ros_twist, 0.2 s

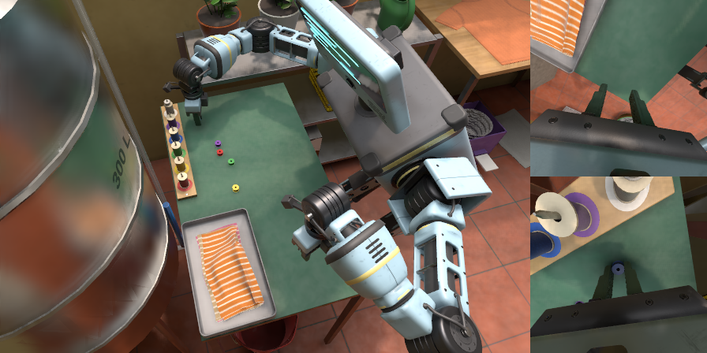R 569 -358 16, -1 0 -100, -24 -97 0, 20. L 380 272 164, 0 0 -100, -93 -36 0, 40. Base. Camera 588 579 983, -15 -54 -82, -96 27 0

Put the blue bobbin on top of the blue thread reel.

right_twist: {linear: {x: 0.000, y: 0.000, z: 0.000}, angular: {x: 0.00, y: 0.00, z: 0.00}}
right_gripper: {position: 0.017}
left_twist: {linear: {x: 0.000, y: 0.000, z: 0.000}, angular: {x: 0.00, y: 0.00, z: 0.00}}
left_gripper: {position: 0.040}
cmd_vel: {linear: {x: 0.000, y: 0.000}, angular: {z: 0.00}}
